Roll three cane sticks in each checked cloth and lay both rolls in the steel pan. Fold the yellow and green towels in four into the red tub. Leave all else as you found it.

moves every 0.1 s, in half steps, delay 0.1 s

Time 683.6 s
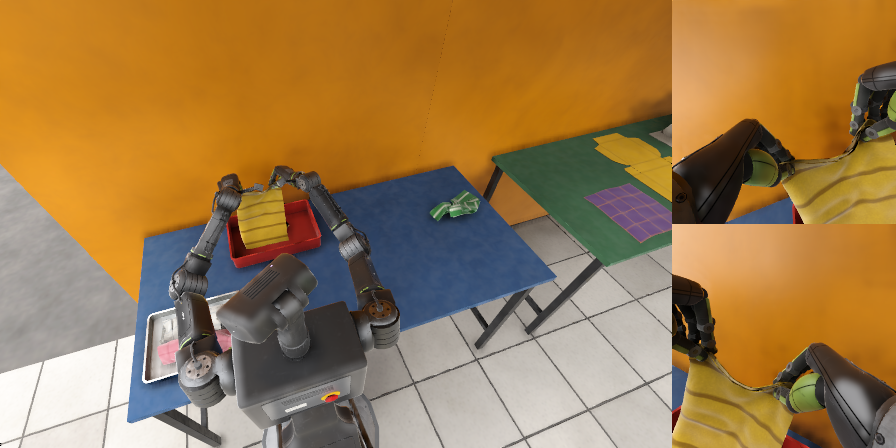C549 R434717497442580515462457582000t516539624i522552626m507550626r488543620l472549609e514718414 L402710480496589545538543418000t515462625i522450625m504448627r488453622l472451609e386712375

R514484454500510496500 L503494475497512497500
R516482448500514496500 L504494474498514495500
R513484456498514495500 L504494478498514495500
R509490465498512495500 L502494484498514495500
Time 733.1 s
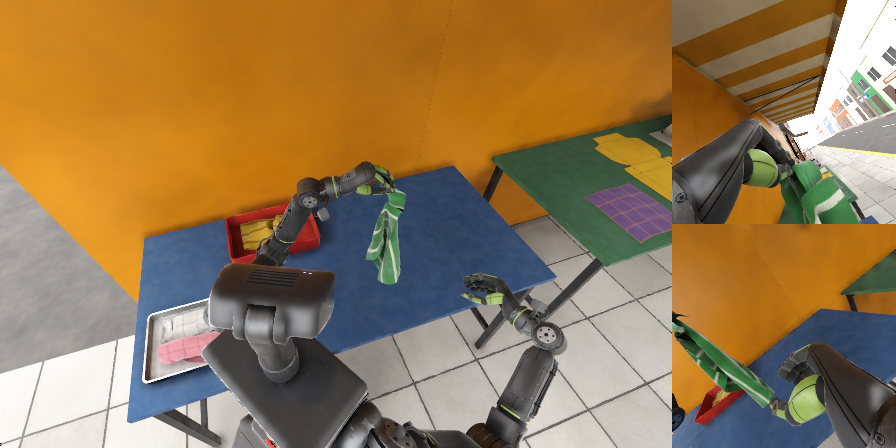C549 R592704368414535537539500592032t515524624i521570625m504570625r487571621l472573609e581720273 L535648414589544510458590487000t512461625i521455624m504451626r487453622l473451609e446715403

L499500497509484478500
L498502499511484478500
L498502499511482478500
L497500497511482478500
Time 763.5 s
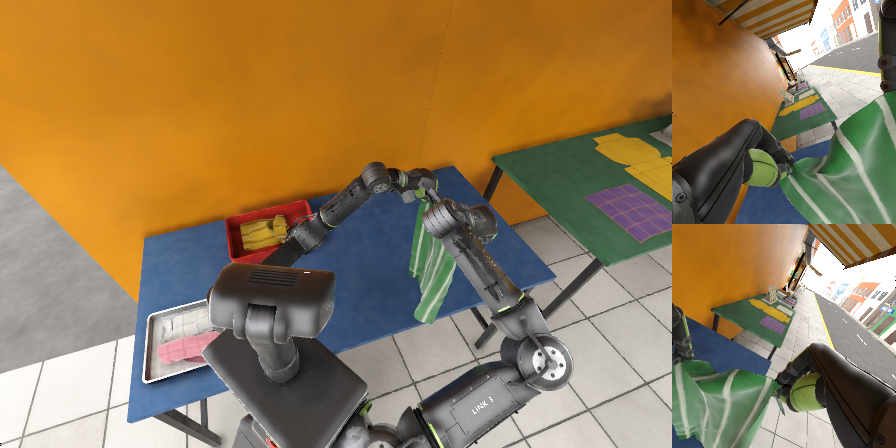C549 R584658382517595528592474531000t515542624i522550626m505547625r487547622l473549610e587649299 L569668423546589504423542451000t513459624i521453625m504450626r487453622l473451609e475690404

hold
hold
hold
hold
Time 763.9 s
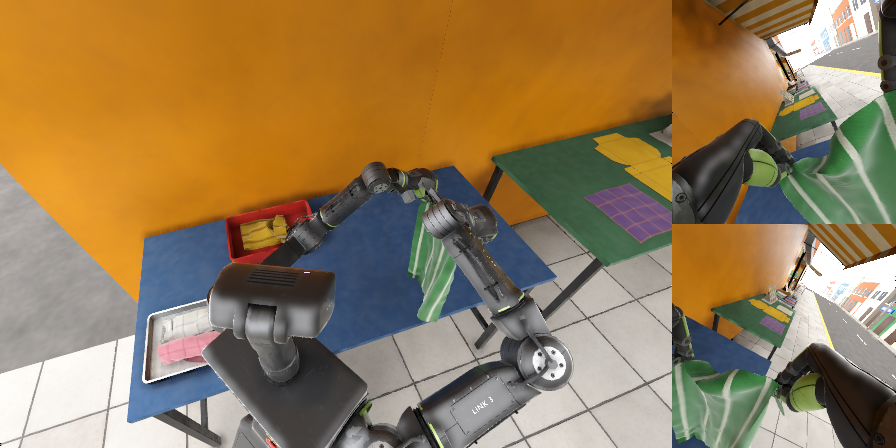C549 R584658382517595528592474531000t515542624i522550626m505547625r487547622l473549610e587649299 L569668423546589504423542451000t513459624i521453625m504450626r487453622l473451609e475690404

hold
hold
hold
hold
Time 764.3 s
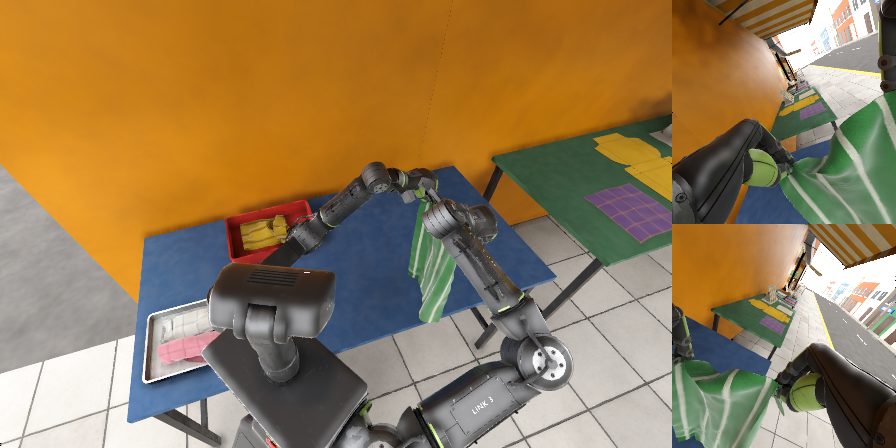C549 R584658382517595528592474531000t515542624i522550626m505547625r487547622l473549610e587649299 L569668423546589504423542451000t513459624i521453625m504450626r487453622l473451609e475690404

hold
hold
hold
hold
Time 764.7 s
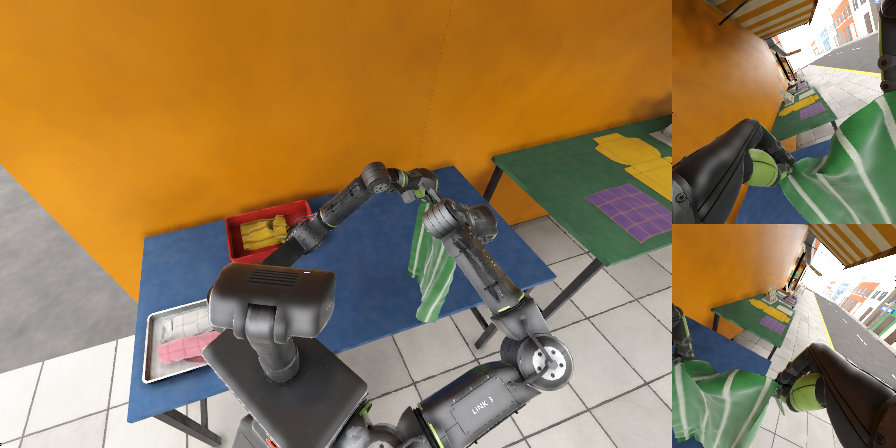C549 R584658382517595528592474531000t515542624i522550626m505547625r487547622l473549610e587649299 L569668423546589504423542451000t513459624i521453625m504450626r487453622l473451609e475690404

hold
hold
hold
hold
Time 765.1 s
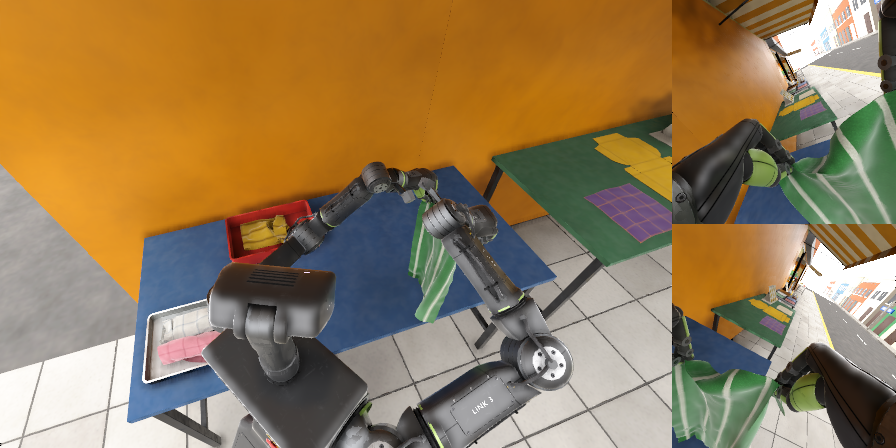C549 R584658382517595528592474531000t515542624i522550626m505547625r487547622l473549610e587649299 L569668423546589504423542451000t513459624i521453625m504450626r487453622l473451609e475690404

hold
hold
hold
hold
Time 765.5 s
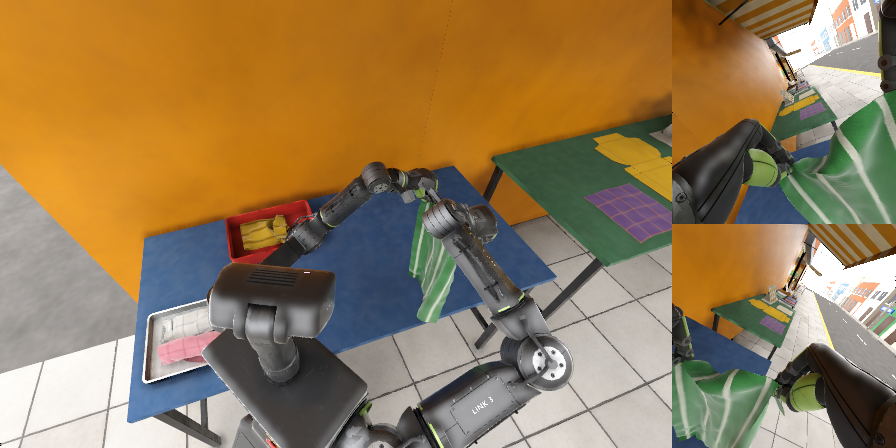C549 R584658382517595528592474531000t515542624i522550626m505547625r487547622l473549610e587649299 L569668423546589504423542451000t513459624i521453625m504450626r487453622l473451609e475690404

hold
hold
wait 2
R499506491 L498502499
R502516484e509502482 L498506499500502500500
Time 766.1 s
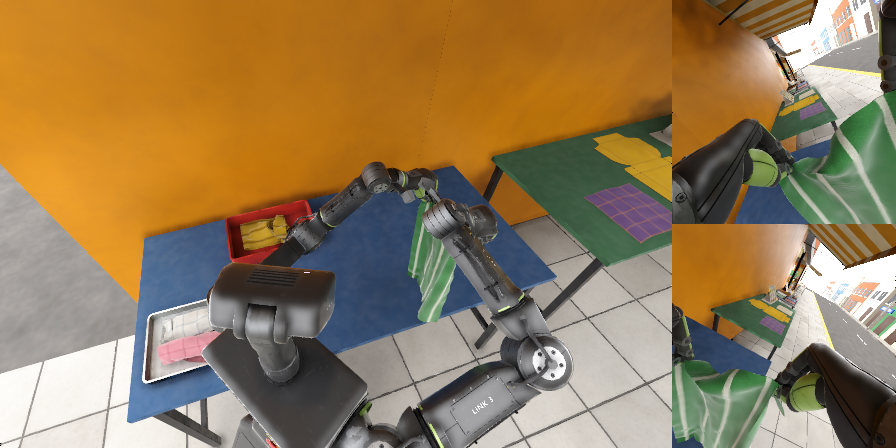C549 R584658382517595528592474531000t515542624i522550626m505547625r487547622l473549610e587649299 L569668423546589504423542451000t513459624i521453625m504450626r487453622l473451609e475690404

R503520482e511500476 L496510499
R503518482e510502480 L496510499500502500500
R501518486e508506486 L496512499500502500500
R500520489e505508491 L496514499500504500500
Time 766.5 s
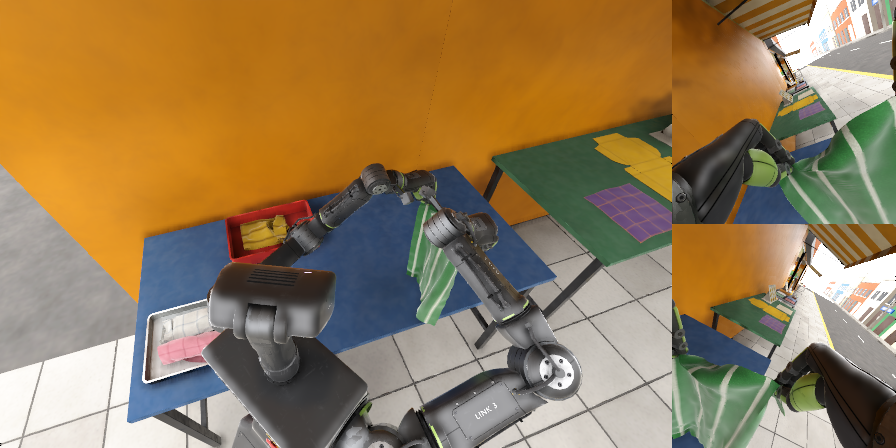C549 R585663378517594528592474531000t515542624i522550626m505547625r487547622l473549610e589650294 L568671423546589504423542453000t513459624i521453625m504450626r487453622l473451609e473692404

R497518492 L496514499
R496518494 L494514498
R491520495 L490516498499500502500
R487520495 L486518497
